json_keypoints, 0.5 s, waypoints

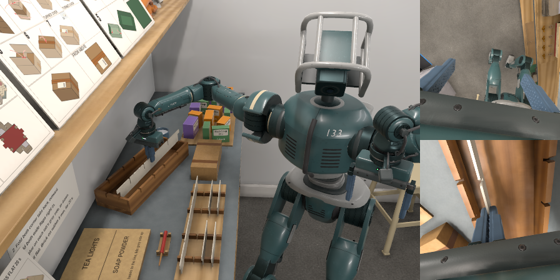R 200 -615 104, -4 -1 -100, 17 -99 0, 2. L 340 241 342, 0 0 -100, 0 -100 0, 110. Base. Camera 1158 356 943, -71 -50 -49, -57 82 -3
{"right": {"points": [204.6, -614.0, 223.8, 197.9, -604.5, 103.8, 201.6, -626.0, 103.9]}, "left": {"points": [340.1, 240.7, 462.5, 340.2, 175.7, 342.5, 340.1, 305.7, 342.5]}, "base": [0.0, 0.0, 0.000]}

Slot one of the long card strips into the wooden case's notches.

{"right": {"points": [204.6, -613.9, 210.5, 200.9, -604.6, 90.4, 204.3, -624.3, 90.5]}, "left": {"points": [340.0, 240.7, 462.5, 340.1, 175.7, 342.5, 339.9, 305.7, 342.5]}, "base": [0.1, 0.2, 0.000]}
